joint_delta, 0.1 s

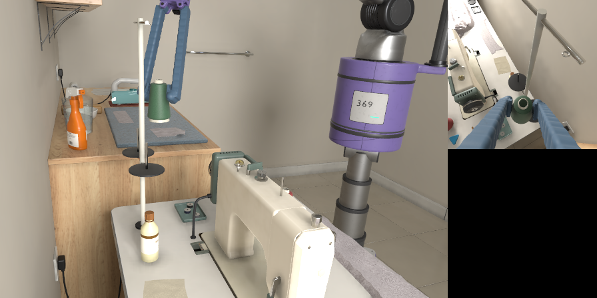R joints 46 47 86 38 38 -85, 763 -524 370, 43 10 -90, 19 -98 -1, 52. Torso joints 384. Camera 1633 52 550, -88 -37 -31, -41 91 5

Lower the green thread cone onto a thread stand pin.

R491512474491469579490
